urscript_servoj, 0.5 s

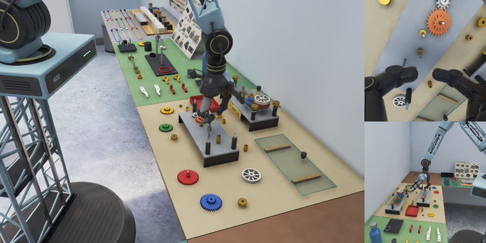R joints -1 40 10 118 -9 19 -42, 634 109 110, 5 7 -100, 52 85 8, 23, tips 0 -24 157, 30 122 159, 0 22 160, -30 123 158. Torso joints 559. Base. Camera 669 -787 666, -14 83 -54, 99 17 0
servoj([-0.0142, 0.7006, 0.1747, 2.0563, -0.1552, 0.3397, -0.7288])
rq_move(217)
set_thumb([0.000, -0.024, 0.157])
set_index([0.030, 0.122, 0.159])
set_middle([0.000, 0.022, 0.160])
set_ring([-0.030, 0.123, 0.158])
set_torso([0.559])
set_base([0.000, 0.000, 0.0000])

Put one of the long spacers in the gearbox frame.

servoj([0.1821, 0.8833, 0.3783, 1.7338, -0.4173, 0.6124, -1.4302])
rq_move(216)
set_index([0.030, 0.124, 0.157])
set_ring([-0.030, 0.124, 0.157])
set_torso([0.558])
